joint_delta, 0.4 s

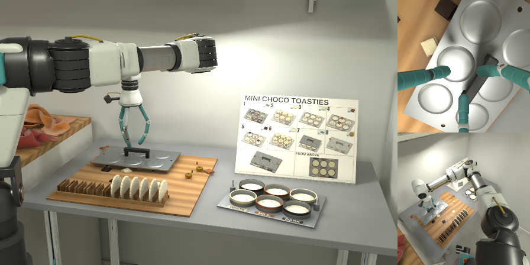R joints 93 69 -103 113 84 -78 71, 521 -377 856, 0 0 -100, 90 -43 0, 41, tips 0 -27 200, 23 13 200, -23 13 200. Torso joints 346. Base. Camera -1027 -268 1421, 92 -22 -32, -22 -97 1

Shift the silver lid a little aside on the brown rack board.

R497540502519497495495500t500501500i500500500m500500500 B508506513
